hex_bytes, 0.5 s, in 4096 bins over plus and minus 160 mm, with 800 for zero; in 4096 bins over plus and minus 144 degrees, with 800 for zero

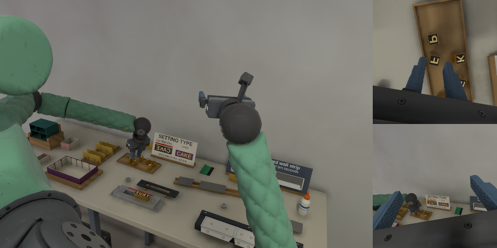R 114 267 747, -6 7 100, 100 5 5, 110. L -231 789 1251, -21 94 25, 75 0 66, 28. Camera 859, 2 43 90, 100 -4 0

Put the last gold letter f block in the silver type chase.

80080280080080080000080A80097E7FF8097FFBE3
